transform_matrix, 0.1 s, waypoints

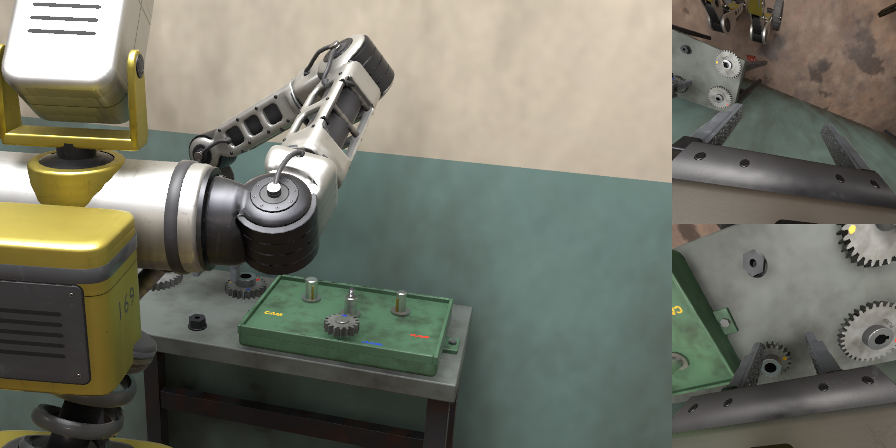R 410 -60 852, 0 0 -100, 19 98 0, 58. L 328 321 1156, 0 0 -100, 0 100 0, 110. Base. Camera -748 -353 1385, 93 8 -35, 10 -99 4
right matrix: -0.981 0.194 -0.003 0.410 0.194 0.981 -0.002 -0.060 0.003 -0.003 -1.000 0.852; gripper: 0.058
left matrix: -1.000 0.000 0.000 0.328 0.000 1.000 -0.001 0.321 0.000 -0.001 -1.000 1.156; gripper: 0.110
base: 0.000 0.000 0.000

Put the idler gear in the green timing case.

right matrix: -0.983 0.185 -0.001 0.414 0.185 0.983 -0.002 -0.065 0.001 -0.002 -1.000 0.854
left matrix: -1.000 0.000 0.000 0.329 0.000 1.000 0.000 0.321 0.000 0.000 -1.000 1.155
